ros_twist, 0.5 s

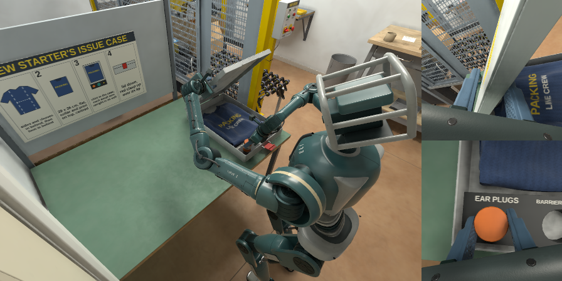R 421 -79 80, 46 11 -88, 26 -97 1, 40. L 662 -33 348, 31 -89 -33, -78 -5 -62, 33. Base. Camera -33 642 907, 51 -50 -70, -68 -73 2

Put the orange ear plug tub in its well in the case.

right_twist: {linear: {x: 0.001, y: 0.000, z: -0.024}, angular: {x: 0.00, y: 0.00, z: 0.00}}
right_gripper: {position: 0.035}
left_twist: {linear: {x: 0.000, y: 0.000, z: 0.000}, angular: {x: 0.00, y: 0.00, z: 0.00}}
left_gripper: {position: 0.033}
cmd_vel: {linear: {x: 0.000, y: 0.000}, angular: {z: 0.000}}
